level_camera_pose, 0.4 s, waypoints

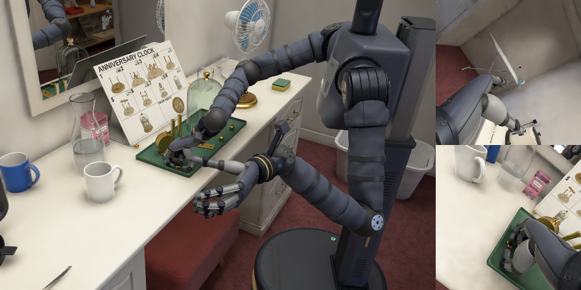R -89 762 1125, -5 99 -11, -94 -1 33, 12, tips 17 28 106, 18 66 107, 6 43 74, -10 40 66, -22 39 59. L -12 472 671, -99 -12 -11, -10 -10 99, 96, tips 15 12 123, 21 -106 124, 4 -106 125, -13 -107 122, -28 -104 102. Camera 762, 3 51 86, 100 -5 0
R478690531495599489406499533012t500500500i500500500m500500500r500500500l500500500 L497618418401488489490490599096t500500500i500500500m500500500r500500500l500500500

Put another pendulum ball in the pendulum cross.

R478691531495599489406499533004t500505500i500494500
